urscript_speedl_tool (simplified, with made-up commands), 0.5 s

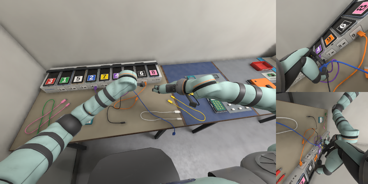R 119 395 307, -10 71 70, -99 0 -14, 12, tips 14 22 90, 15 57 92, 5 36 62. L -77 471 367, -9 99 4, 37 7 -93, 3, tips 14 -25 92, 16 -44 92, 6 -37 53. Base. Head -9 46. Camera 1329, 2 82 58, 100 -2 0

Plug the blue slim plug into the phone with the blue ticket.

right: speedl(in_tool([0.000, 0.000, 0.000, 0.00, 0.00, 0.00]), a=5)
right: rq_move(217)
right: set_thumb([0.000, 0.000, 0.000])
right: set_index([0.000, 0.000, 0.000])
right: set_middle([0.000, 0.000, 0.000])
left: speedl(in_tool([-0.002, -0.002, -0.013, -0.11, -0.05, 0.00]), a=5)
left: rq_move(255)
left: set_thumb([0.000, 0.000, 0.000])
left: set_index([0.000, 0.000, 0.000])
left: set_middle([0.000, 0.000, 0.000])
set_base([0.000, 0.000, 0.000])
set_head([0.00, 0.00])
